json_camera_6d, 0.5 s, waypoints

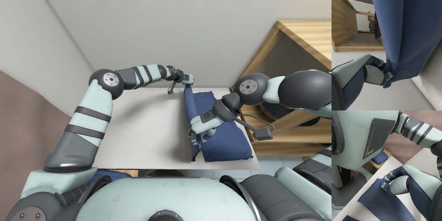R 109 100 358, 8 75 65, -100 6 5, 0, tips 15 37 102, 18 50 106, 5 49 105, -10 44 103. L 134 -168 692, 12 -2 99, -99 -1 12, 0, tips 15 -37 102, 18 -51 105, 3 -49 105, -11 -45 103. Base. Head 0 57. Camera 628, 0 -54 -84
{"right": {"position": [0.109, 0.100, 0.358], "rotation": [0.001, 0.656, -0.754, -0.997, 0.061, 0.052], "gripper": 0.000, "thumb": [0.015, 0.037, 0.102], "index": [0.018, 0.050, 0.106], "middle": [0.005, 0.049, 0.105], "ring": [-0.010, 0.044, 0.103]}, "left": {"position": [0.134, -0.168, 0.692], "rotation": [-0.008, 1.000, 0.025, -0.993, -0.011, 0.119], "gripper": 0.000, "thumb": [0.015, -0.037, 0.102], "index": [0.018, -0.051, 0.105], "middle": [0.003, -0.049, 0.105], "ring": [-0.011, -0.045, 0.103]}, "base": [0.000, 0.000, 0.000], "head": [-0.001, 1.000]}

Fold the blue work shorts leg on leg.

{"right": {"position": [0.169, 0.096, 0.352], "rotation": [0.002, 0.628, -0.778, -0.995, 0.078, 0.061], "gripper": 0.000, "thumb": [0.019, 0.070, 0.079], "index": [0.016, 0.024, 0.092], "middle": [0.004, 0.037, 0.099], "ring": [-0.010, 0.043, 0.102]}, "left": {"position": [0.163, -0.169, 0.689], "rotation": [-0.008, 0.998, 0.070, -0.991, -0.017, 0.132], "gripper": 0.000, "thumb": [0.019, -0.070, 0.079], "index": [0.016, -0.026, 0.093], "middle": [0.004, -0.037, 0.099], "ring": [-0.011, -0.044, 0.102]}, "base": [0.000, 0.000, 0.000], "head": [0.002, 1.000]}
